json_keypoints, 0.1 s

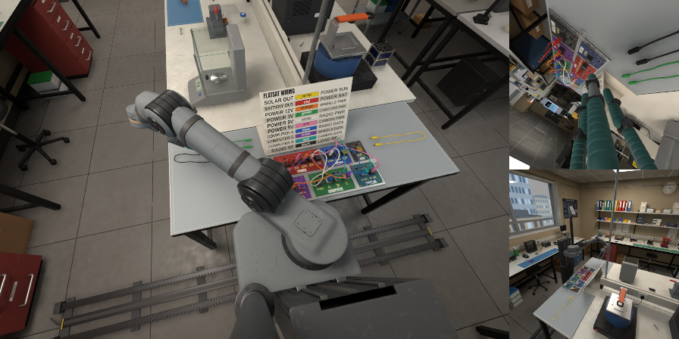R 469 213 1029, -17 -77 -62, 14 60 -79, 33. Base. Camera 3 158 1708, 46 -8 -89, -17 -98 0
{"arm": {"points": [489.4, 305.0, 1103.2, 465.0, 196.9, 1050.1, 472.2, 229.0, 1008.2]}, "base": [0.0, 0.0, 0.000]}

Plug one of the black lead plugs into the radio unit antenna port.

{"arm": {"points": [473.1, 327.3, 1069.7, 472.7, 213.1, 1024.3, 472.8, 242.7, 980.6]}, "base": [0.0, 0.3, 0.000]}
